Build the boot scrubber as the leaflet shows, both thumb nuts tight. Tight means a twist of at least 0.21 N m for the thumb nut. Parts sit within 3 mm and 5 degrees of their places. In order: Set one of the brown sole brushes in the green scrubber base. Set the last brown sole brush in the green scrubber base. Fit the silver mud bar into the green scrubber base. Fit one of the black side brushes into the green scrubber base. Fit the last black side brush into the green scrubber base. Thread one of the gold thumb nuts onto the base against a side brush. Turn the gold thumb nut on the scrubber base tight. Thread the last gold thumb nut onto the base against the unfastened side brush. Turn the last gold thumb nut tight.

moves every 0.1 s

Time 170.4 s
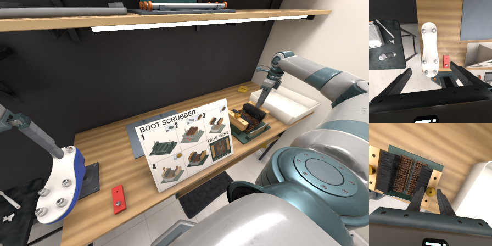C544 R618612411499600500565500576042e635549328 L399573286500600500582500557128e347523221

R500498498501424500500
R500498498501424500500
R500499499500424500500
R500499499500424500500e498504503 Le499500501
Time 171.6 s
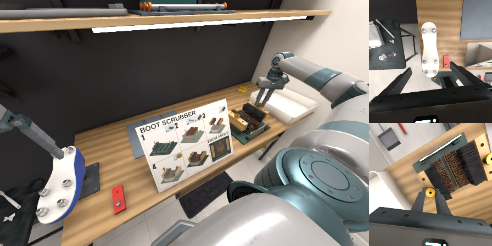C544 R618613411500600500401500517029e635550328 L399573286500600500582500557128e346523222

R500498499500567500500
R500498499500573500500
R500498499500576500500
R500498499500576500500
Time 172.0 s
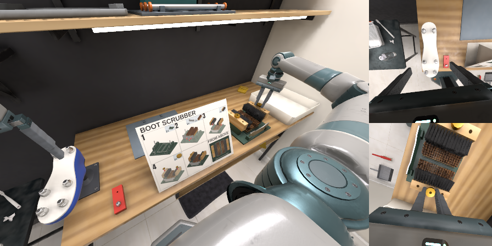C544 R618613411500600500432500573029e635549328 L399573286500600500582500557128e347523222

R500498499500576500500
R500498498499576500500
R500499498499576500500e498503503
R500499498499577500500
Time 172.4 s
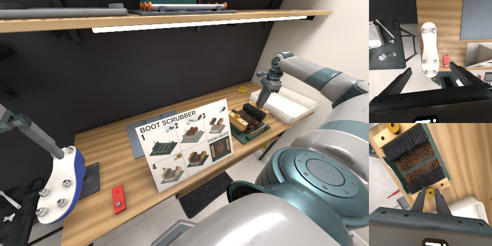C544 R618613411500600500518500598029e635549328 L399573286500600500582500557128e347523221

R500499498499577500500
R500499498499577501500
R500499498500576501500
R500499497500576501500
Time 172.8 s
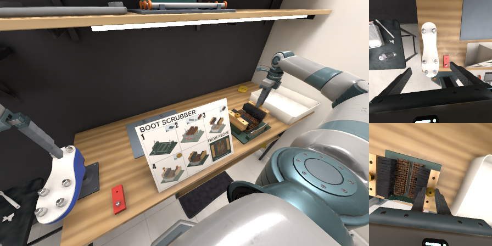C544 R618612412500600500585500552029e635549328 L399572286500600500582500557128e347523221

R500499497500576501500
R500499497499576501500
R500499497499576501500
R499499497500576501500
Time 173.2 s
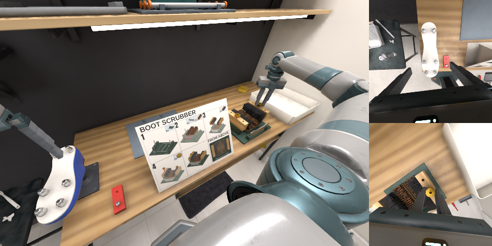C544 R618612412500600500596500472029e635549328 L399572286500600500582500557128e347523221

R499499497500576501500
R499499497500576501500
R499499497500577501500e499504502 Le499501502
R499499497500577501500
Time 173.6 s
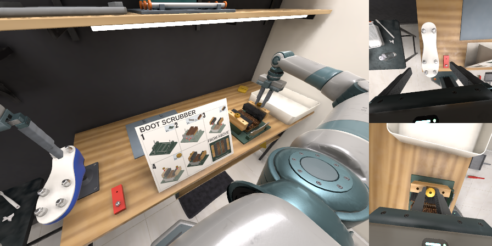C544 R618612411500600500554500416029e635548328 L399572286500600500582500557128e347523221

R499499498500579501500
R499499498500582501500
R499499498500580501500
R499499498500578501500
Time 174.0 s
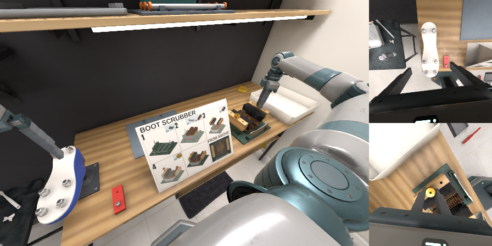C544 R618613411500600500463500407029e635550328 L399573286500600500582500557128e346524222

R499499498500573500500
R499499498500553500500
R499499499500531500500
hold
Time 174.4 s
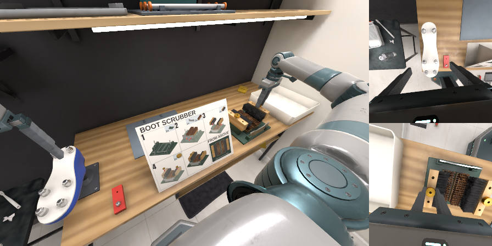C544 R618613411500600500415500447029e635550328 L399573286500600500582500557128e346524222

hold
hold
hold
R499499499501477500513
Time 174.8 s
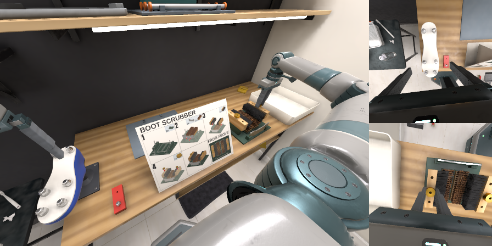C544 R618613411500600500413500451029e634550328 L399573286500600500582500557128e346524222

R499499499501453500500
R499498499501435500500
R500498498500428500500
R500498498500425500500
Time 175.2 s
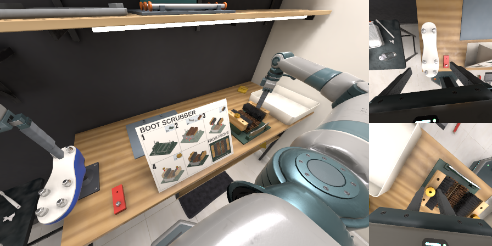C544 R617613411500600500453500412042e635549328 L399573286500600500582500557128e347524222

R500499498500424500500
R500498499500424500500
R500498499500424500500e498503502 Le500500502
R500498499500424500500
